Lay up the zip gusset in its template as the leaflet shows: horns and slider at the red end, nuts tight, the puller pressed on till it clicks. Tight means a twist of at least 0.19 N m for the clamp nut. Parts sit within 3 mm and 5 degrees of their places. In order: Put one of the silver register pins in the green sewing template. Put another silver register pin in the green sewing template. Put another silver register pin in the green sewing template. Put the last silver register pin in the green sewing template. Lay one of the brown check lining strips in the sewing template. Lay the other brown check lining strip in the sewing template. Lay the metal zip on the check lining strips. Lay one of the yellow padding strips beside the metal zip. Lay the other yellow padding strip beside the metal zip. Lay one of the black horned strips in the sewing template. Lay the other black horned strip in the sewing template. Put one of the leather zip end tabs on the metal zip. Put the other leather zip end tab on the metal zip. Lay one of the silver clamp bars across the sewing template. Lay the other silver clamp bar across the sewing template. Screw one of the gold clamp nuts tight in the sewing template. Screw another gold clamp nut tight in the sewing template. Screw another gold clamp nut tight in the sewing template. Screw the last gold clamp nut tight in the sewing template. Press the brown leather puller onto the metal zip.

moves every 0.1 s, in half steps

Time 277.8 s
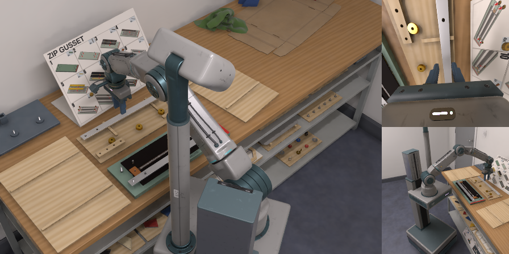C546 R430836589500600500435500576032e478741524

hold
R500498500
hold
hold
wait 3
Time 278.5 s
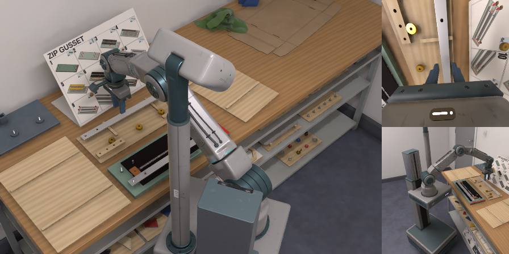C546 R429836589500600500435500576032e478742524

hold
R500508500
R500520500
R500536500
R500544500
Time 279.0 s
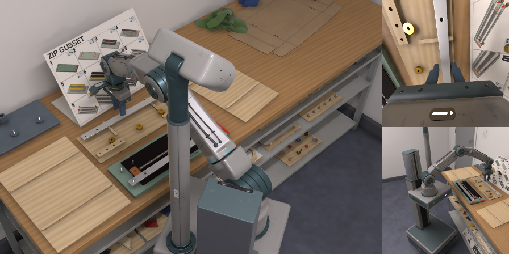C546 R429840589500600500435500576032e477743525

R500538500
R500526500
hold
R502504500
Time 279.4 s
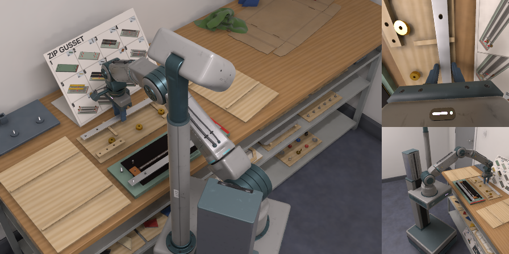C546 R429846589500600500435500576032e476746526

hold
R500500500500500500489
hold
hold
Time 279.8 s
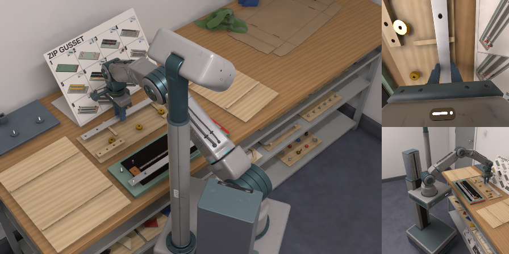C546 R429846590500600500435500576025e476746526

hold
hold
R500498500500500500494
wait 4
R502498500
hold
hold
hold
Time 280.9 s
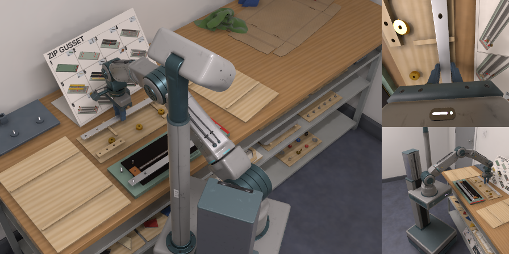C546 R429846590500600500435500576026e476746526

R500482498
R500464498
R505446495
R511440488
